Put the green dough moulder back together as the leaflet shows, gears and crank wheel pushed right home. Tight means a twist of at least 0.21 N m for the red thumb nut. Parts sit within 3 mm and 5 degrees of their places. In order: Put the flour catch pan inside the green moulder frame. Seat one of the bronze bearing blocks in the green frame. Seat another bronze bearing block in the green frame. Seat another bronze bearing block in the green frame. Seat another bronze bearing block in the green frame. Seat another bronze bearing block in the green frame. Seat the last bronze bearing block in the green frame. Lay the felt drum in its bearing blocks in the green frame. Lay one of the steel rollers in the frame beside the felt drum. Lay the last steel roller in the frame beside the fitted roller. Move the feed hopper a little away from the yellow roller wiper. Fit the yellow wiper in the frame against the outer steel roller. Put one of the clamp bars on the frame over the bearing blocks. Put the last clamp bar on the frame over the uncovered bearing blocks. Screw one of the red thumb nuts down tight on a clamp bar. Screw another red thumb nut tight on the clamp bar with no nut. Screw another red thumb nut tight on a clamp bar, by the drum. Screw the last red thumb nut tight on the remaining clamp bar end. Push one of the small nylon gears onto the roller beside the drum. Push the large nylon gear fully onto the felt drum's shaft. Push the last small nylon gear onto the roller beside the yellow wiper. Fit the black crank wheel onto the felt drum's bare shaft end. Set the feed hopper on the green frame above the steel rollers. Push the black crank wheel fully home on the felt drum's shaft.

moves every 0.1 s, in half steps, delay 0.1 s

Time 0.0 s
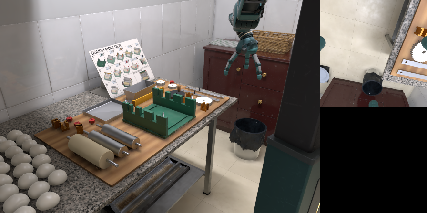C526 R596602541500600500443500582148t500416653i573542653m427542653e575532492

hold
R487502498498492500500t500506500i495497500m505497500
R466506494494480501500t500512500i490494500m510494500
R439512491492466501500t500511500i490494500m510494500
R416514485490454502500t500508500i491495500m509495500
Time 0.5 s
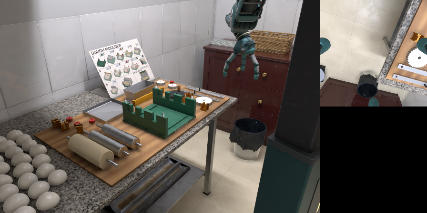C526 R591603541499600497435502576133t500425653i565537653m435537653e573533491

R403514480488448502500t500506500i491495500m509495500
R397510475486446503500t500505500i491495500m509495500
R397508471487444505500t500506500i491495500m509495500
R396506469489444504500t500507500i491495500m509495500
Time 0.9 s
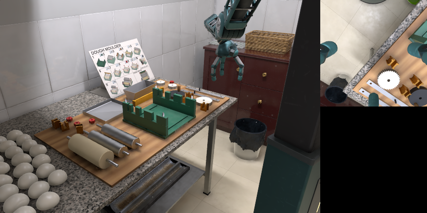C526 R568605535501599487409506541108t500434653i553530653m447530653e557541485

R398504466489446504500t500508500i490494500m510494500
R397500463491448504500t500508500i490494500m510494500
R397498461491450504500t500508500i490494500m510494500
R400496458493450503500t500508500i490494500m510494500
